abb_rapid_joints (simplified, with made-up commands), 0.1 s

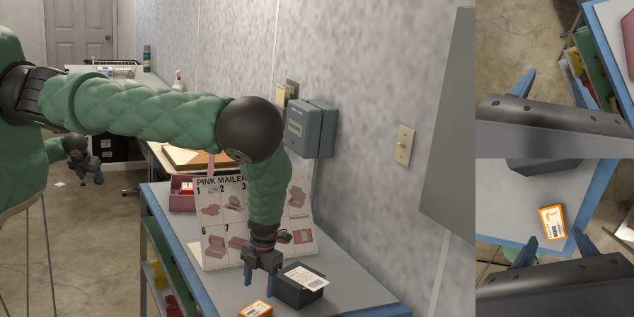R joints 59 104 -103 119 73 -48 36, 345 -690 104, 0 0 -100, -28 -96 0, 68. L joints 21 33 -47 123 6 -96 65, 652 145 142, 56 15 -82, 23 -97 -2, 70. Torso joints 858. Base. Camera -810 -1112 893, 86 38 -33, 42 -90 6
T_ROB_R: MoveAbsJ [58.8,104.5,-103.0,118.7,73.1,-48.4,35.8], v10, fine, tool0;
T_ROB_R: g_MoveTo 68.2;
T_ROB_L: MoveAbsJ [21.0,33.3,-46.7,123.2,6.4,-96.0,64.6], v10, fine, tool0;
T_ROB_L: g_MoveTo 69.9;
Set_torso [858.5];
Set_base [0.0,0.0,0.0];

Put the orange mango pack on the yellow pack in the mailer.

T_ROB_R: MoveAbsJ [58.1,103.2,-103.9,117.6,72.3,-46.9,36.5], v60, fine, tool0;
T_ROB_R: g_MoveTo 78.2;
T_ROB_L: MoveAbsJ [21.0,33.3,-46.7,123.1,6.4,-96.1,64.5], v10, fine, tool0;
